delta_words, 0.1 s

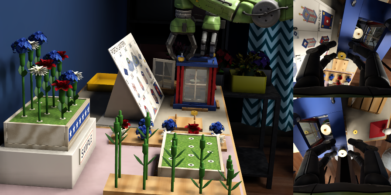R 258 334 1948, -6 100 1, 23 0 97, 30, tips 19 -23 147, 18 23 147, -18 23 147, -18 -23 147. L 142 334 1852, -1 100 7, 100 0 9, 30, tips 18 23 147, 18 -22 147, -18 -23 146, -18 23 147. Base. Camera 537, 1 26 96, 100 -3 0

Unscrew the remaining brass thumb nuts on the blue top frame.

R up 5 away 1 cw 5t500500500i500500500m500500500r500500500 L right 1 up 5 cw 5 open 1t500500500i500500500m500500500r500500500 B500500500
